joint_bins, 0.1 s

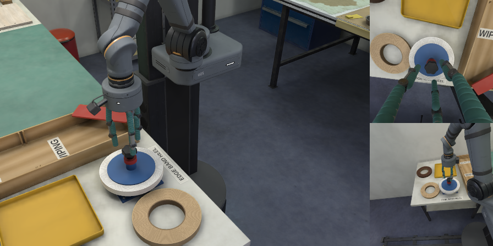R joints 40 27 18 122 -12 46 140, 296 -378 149, 1 -1 -100, -64 -77 0, 61. Torso joints 739. Base. Camera 1052 -700 833, -66 45 -61, 56 83 0

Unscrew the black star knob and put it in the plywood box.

125 132 133 129 129 121 143 122 128 128 128 128
